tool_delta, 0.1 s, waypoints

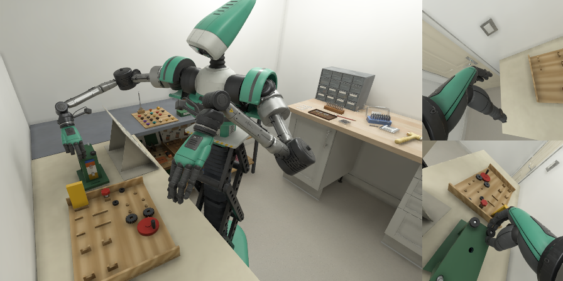R -592 602 939, 0 100 1, 59 1 -81, 21, tips 15 30 125, 24 64 126, 6 67 125, -10 40 66, -22 39 59. L -55 397 492, 0 100 0, 55 0 83, 96, tips 15 12 123, 21 -106 124, 4 -106 125, -13 -107 122, -28 -104 102. Base. Camera 1631, 1 48 88, 100 -2 0

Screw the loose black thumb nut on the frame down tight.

R499499500500500501482t502519494i498493498m499489497r500500498l501500499 L500500500500500500500 B500500500
